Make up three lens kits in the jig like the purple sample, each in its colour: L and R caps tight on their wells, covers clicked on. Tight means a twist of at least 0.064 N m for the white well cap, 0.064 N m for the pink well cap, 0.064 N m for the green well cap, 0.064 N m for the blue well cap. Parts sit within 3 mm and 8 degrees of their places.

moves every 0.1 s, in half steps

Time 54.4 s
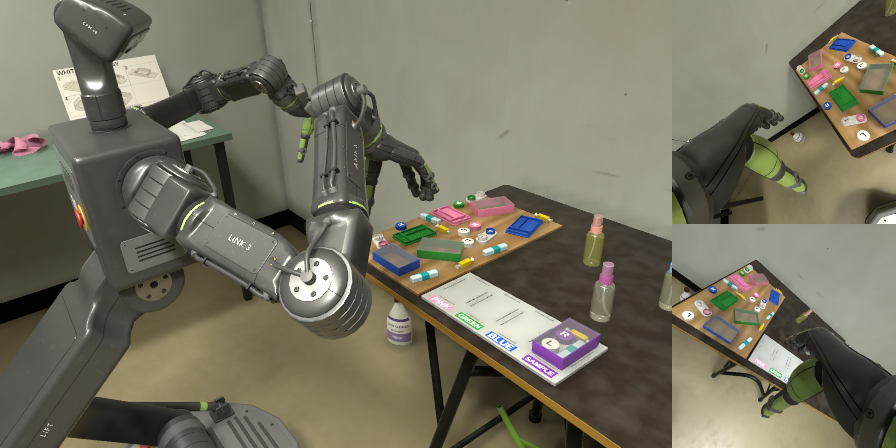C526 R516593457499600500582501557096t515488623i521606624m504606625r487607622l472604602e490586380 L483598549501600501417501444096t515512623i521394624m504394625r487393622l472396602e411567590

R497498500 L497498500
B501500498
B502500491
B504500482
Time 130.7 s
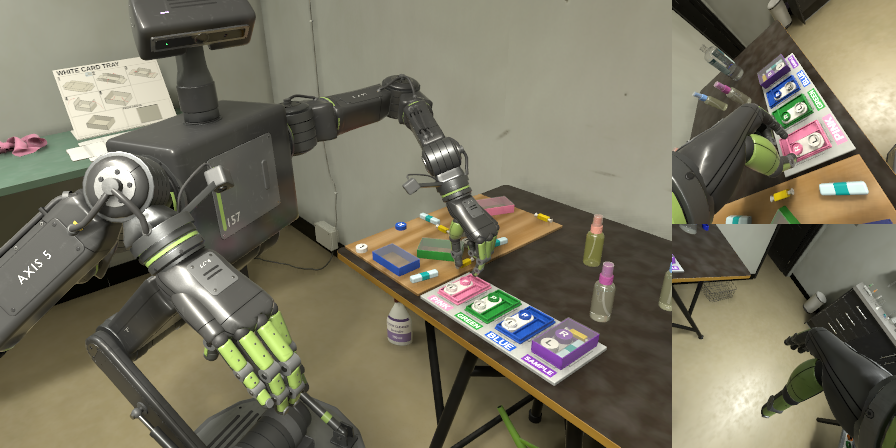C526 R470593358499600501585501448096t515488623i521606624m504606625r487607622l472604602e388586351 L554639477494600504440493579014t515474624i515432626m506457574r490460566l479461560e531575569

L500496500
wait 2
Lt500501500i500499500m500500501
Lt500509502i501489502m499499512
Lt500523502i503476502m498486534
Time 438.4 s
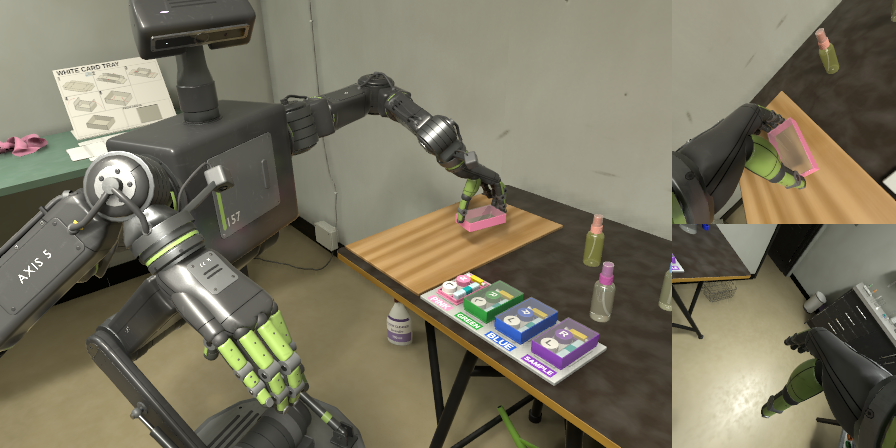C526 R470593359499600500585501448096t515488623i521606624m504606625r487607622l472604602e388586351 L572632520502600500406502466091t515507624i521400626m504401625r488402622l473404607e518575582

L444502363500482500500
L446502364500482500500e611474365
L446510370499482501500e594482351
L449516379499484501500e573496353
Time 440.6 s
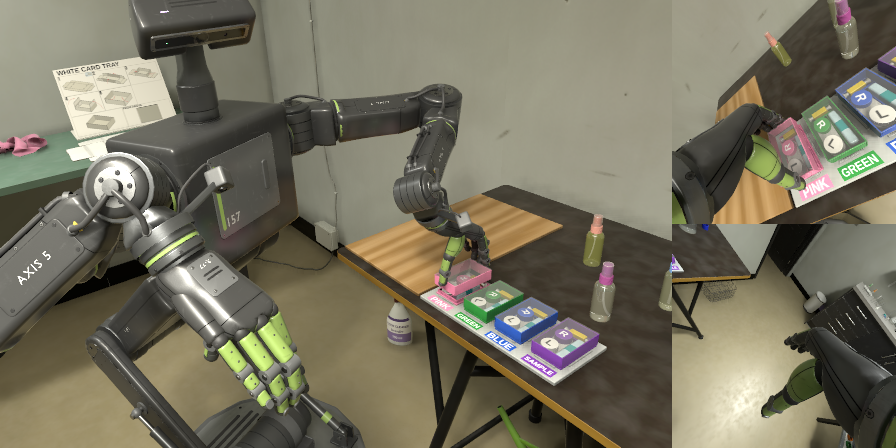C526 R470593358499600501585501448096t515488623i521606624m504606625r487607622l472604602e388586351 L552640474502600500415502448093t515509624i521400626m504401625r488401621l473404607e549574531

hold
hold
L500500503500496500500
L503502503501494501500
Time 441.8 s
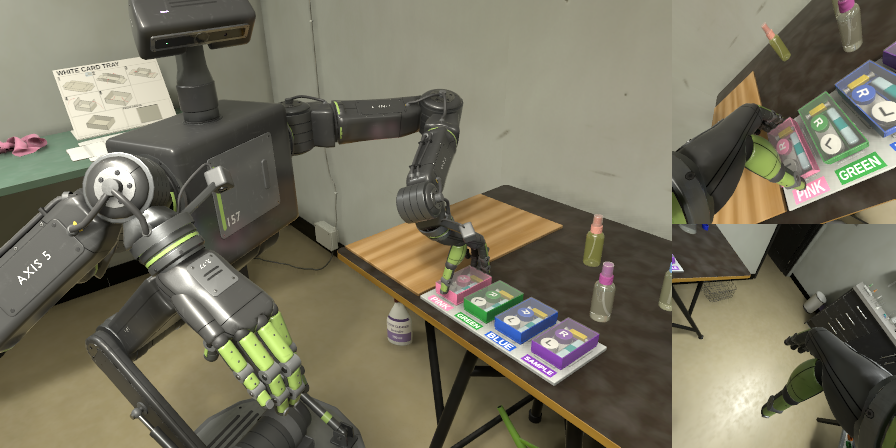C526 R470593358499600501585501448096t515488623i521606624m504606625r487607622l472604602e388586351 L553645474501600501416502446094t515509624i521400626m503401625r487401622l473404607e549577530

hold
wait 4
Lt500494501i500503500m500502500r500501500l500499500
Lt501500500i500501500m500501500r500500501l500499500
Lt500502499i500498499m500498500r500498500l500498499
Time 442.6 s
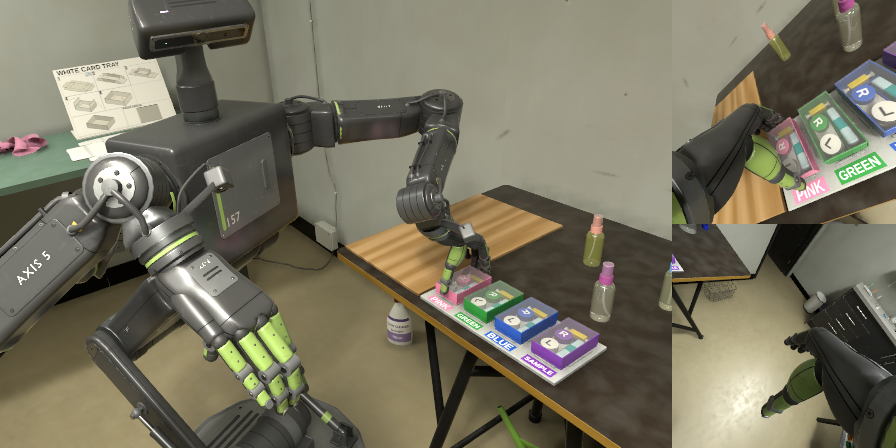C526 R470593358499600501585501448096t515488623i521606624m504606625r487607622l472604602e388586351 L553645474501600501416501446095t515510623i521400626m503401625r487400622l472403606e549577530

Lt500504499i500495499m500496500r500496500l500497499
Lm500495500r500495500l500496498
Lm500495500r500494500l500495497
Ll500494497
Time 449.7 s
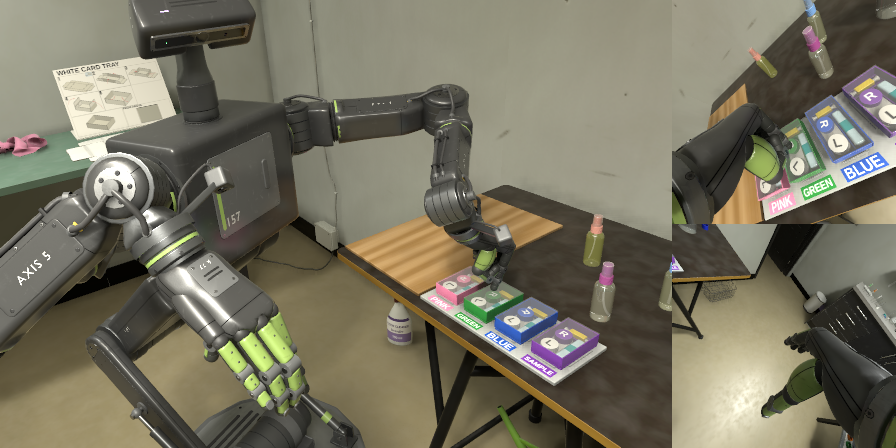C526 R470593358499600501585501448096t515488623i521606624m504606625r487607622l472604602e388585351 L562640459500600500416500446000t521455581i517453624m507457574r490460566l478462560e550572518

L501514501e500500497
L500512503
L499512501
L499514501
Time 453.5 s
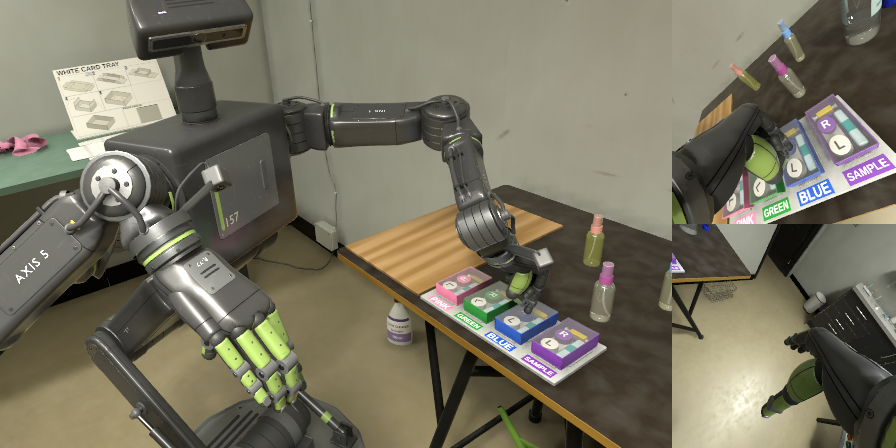C526 R469593359500600501585500448096t515488623i521606624m504606625r487607622l472604602e389586351 L574643444503600499416502445000t521455581i518456623m507457574r490460566l478462560e548574503

hold
L496530499i499493502
L496522499i499494502
L494508500i499494502
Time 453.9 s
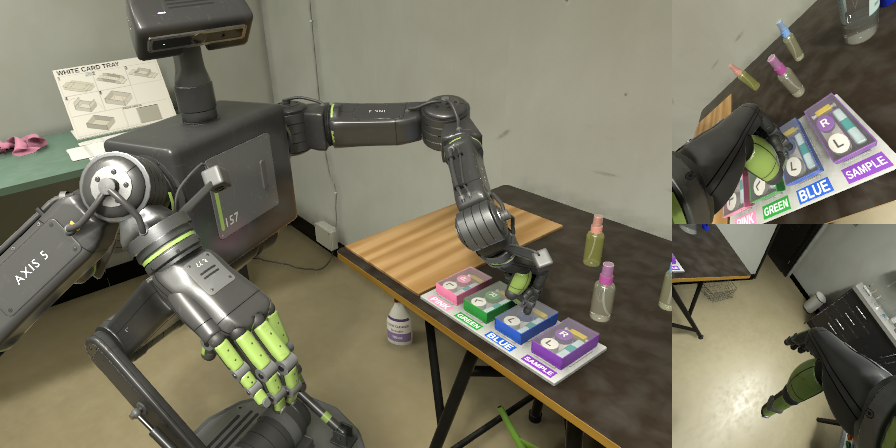C526 R469593358500600501585501448096t515488623i521606624m504606625r487607622l472604602e389586351 L573643443502600499416501446000t521456580i518455623m507457574r490460566l478462560e548574503

L492490503i499493502
L483470506i499493502
L473448510i499496501
L462436516i500499500e500460514
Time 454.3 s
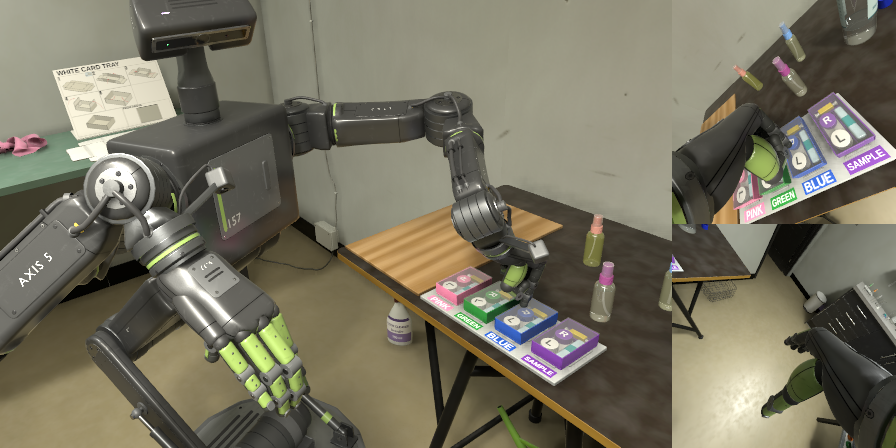C526 R470593358499600501585501448096t515488623i521606624m504606625r487607622l472604602e389586351 L570637444501600500416500446000t521456581i517450625m507457574r490460566l478462560e548571505

L456434519i500502500e497446511
L453434519e493434510
L453434519e487422507
L455438517e483422506
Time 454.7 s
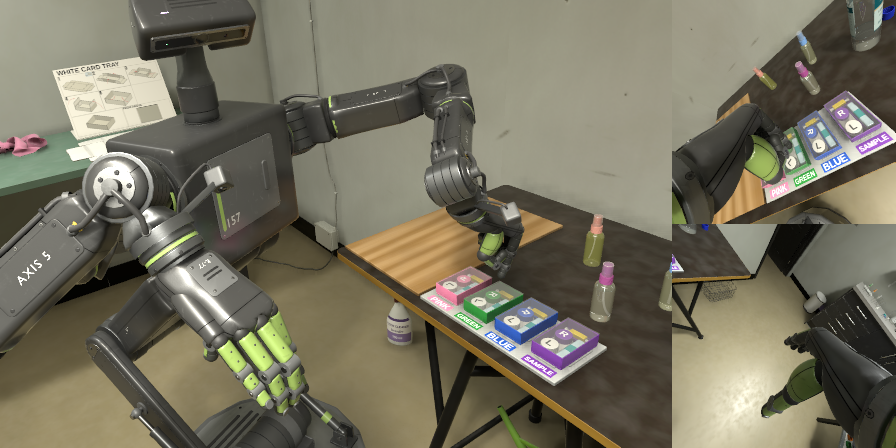C526 R470593358499600501585501448096t515488623i521606624m504606625r487607622l472604602e388586351 L560623447501600500416501446000t521455581i517452624m507457574r490460566l478462560e547557507

L458442514i500501500e482434504
L465450513e483446503
L475458511i500501500e483454503
L484470507i500499500e487468501
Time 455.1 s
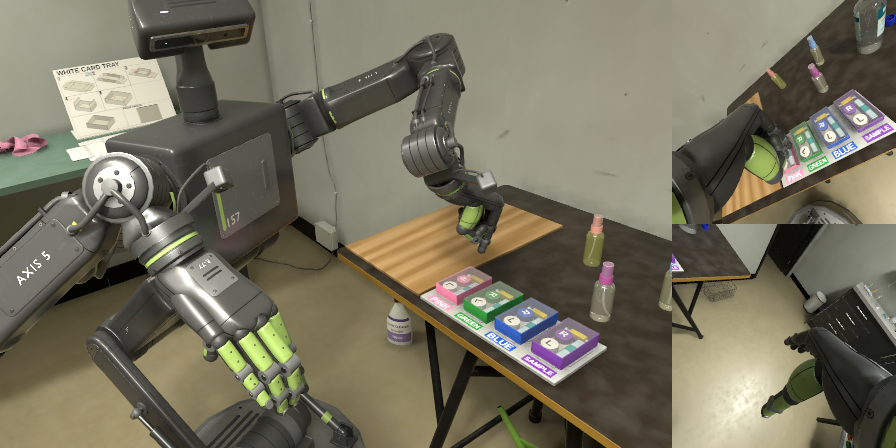C526 R470593358499600501585501448096t515488623i521606624m504606625r487607622l472604602e388586351 L553614450501600500416501446000t521455581i517453624m507457574r490460566l478462560e543545509

L490482504i500499500
L497490503
hold
Li500498501
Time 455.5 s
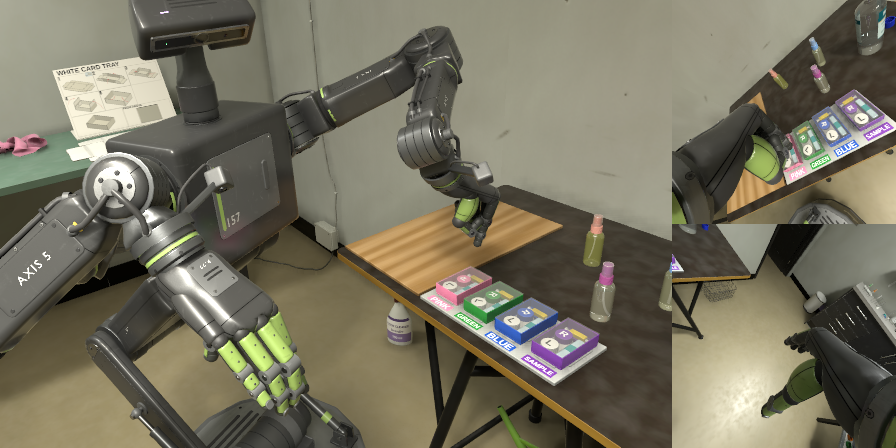C526 R470593358499600501585501448096t515488623i521606624m504606625r487607622l472604602e388586351 L551610450501600500416501446000t521456580i518454624m507457574r490460566l478462560e542543509

hold
hold
Lt500500502i499496501m500500501
Lt499502517i498483504m499499512r500501505l500500501
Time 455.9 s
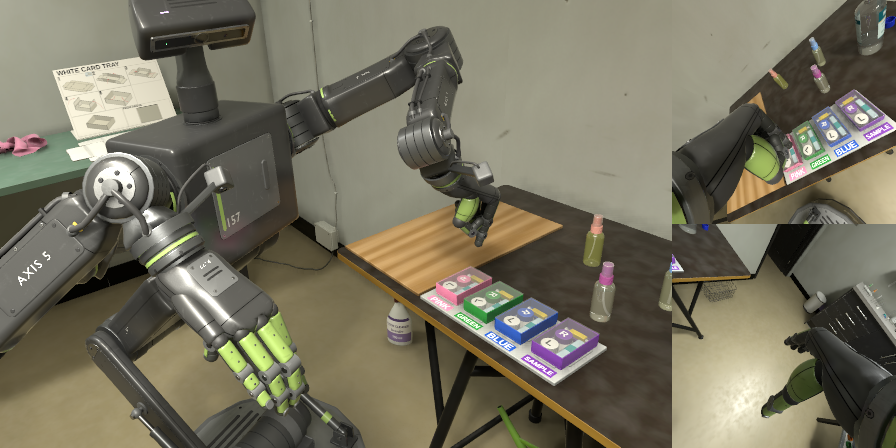C526 R470593358499600501585501448096t515488623i521606624m504606625r487607622l472604602e388586351 L551610450501600500416501446000t521456582i517451625m506457575r490460566l478462560e542543509

Lt497519538i499463504m498490532r499499525l501502514
Lt495542540i502455501m498462546r498473550l499490538
Lt495552525i504462497m498441537r497445550l494457546
Li505475495m500456519r498437528l493435527
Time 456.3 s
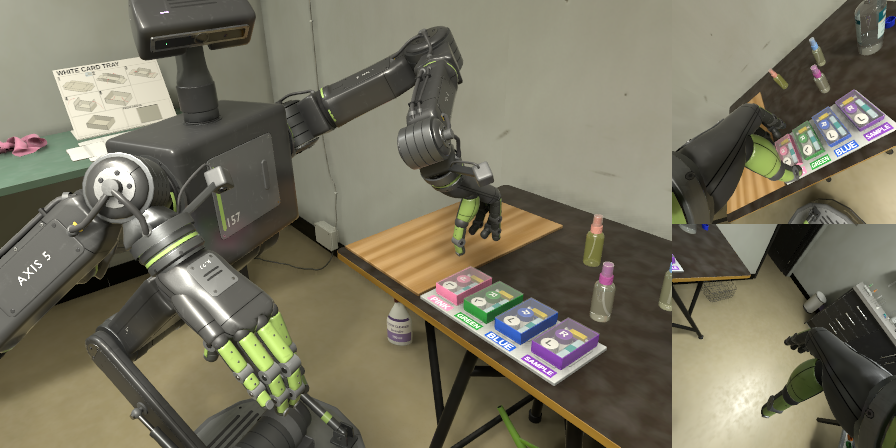C526 R470593358499600501585501448096t515488623i521606624m504606625r487607622l472604602e388586351 L551610450501600500416501446077t515501626i519406627m504412626r488423622l475438607e542543509

Lt499519498i503485496m500474502r500463506l496446504
Lt500507498m500488499r500482498l500477495
Lm500492499r500493498l500491496
Ll500496498
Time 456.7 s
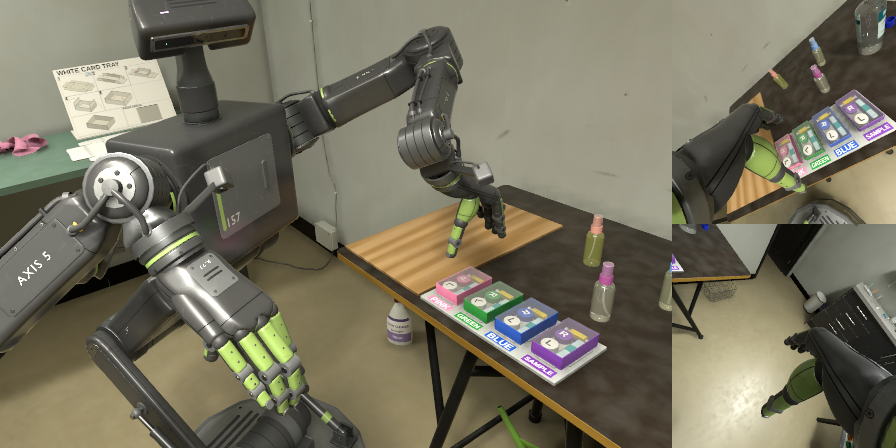C526 R470593358499600501585501448096t515488623i521606624m504606625r487607622l472604602e388586351 L551610450501600500416501446096t515512623i521398625m504395625r488395622l472399604e542543509

hold
Lr500499500
hold
hold
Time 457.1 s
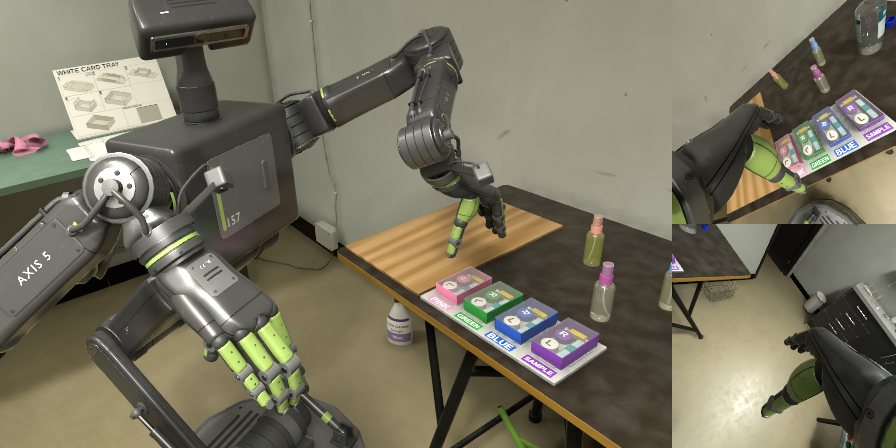C526 R470593358499600501585501448096t515488623i521606624m504606625r487607622l472604602e388586351 L551610450501600500416501446096t515512623i521398625m504394625r487393621l472396602e542543509

hold
hold
hold
hold
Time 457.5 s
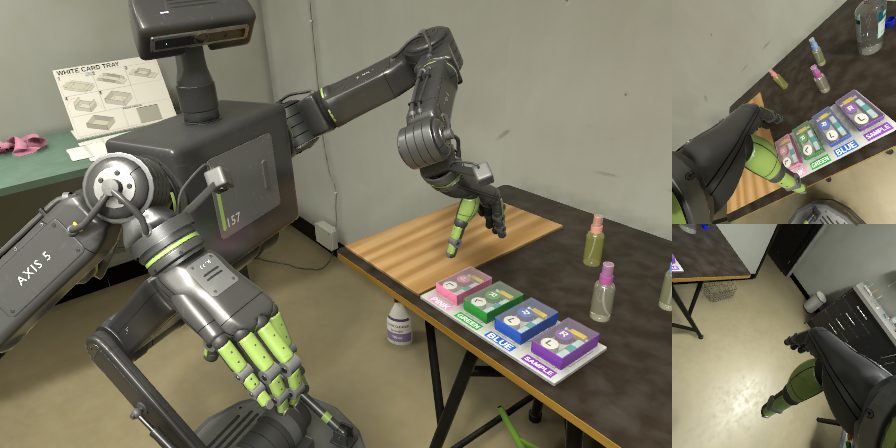C526 R470593358499600501585501448096t515488623i521606624m504606625r487607622l472604602e388586351 L551610450501600500416501446096t515512623i521398625m504394625r487393621l472396602e542543509

done
